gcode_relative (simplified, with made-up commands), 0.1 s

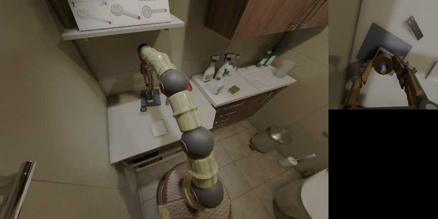R 778 151 153, 0 0 -100, -88 -47 0, 59. Base. Camera 54 178 752, 60 -13 -79, -21 -98 0

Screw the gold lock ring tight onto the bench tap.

G91 G1 X0.0 Y0.0 Z0.0 A-0.1 B0.0 C11.1 S59.2
